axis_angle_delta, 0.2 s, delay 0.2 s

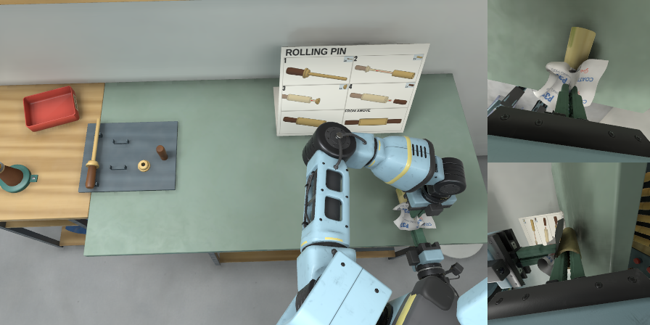R 414 117 41, 71 68 -18, -9 -16 -98, 7. L 433 137 69, -13 -14 -98, 69 -73 1, 4. Base. Camera -76 362 1097, 29 23 -93, 63 -78 0

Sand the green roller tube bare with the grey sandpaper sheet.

right position: 0.1 0.0 0.1; rotation: 0.61 0.79 -0.08 3.9; gripper: 2.2
left position: 6.0 5.7 -2.1; rotation: 0.02 0.97 0.23 0.3; gripper: 0.6
base: 0.0 0.0 0.0
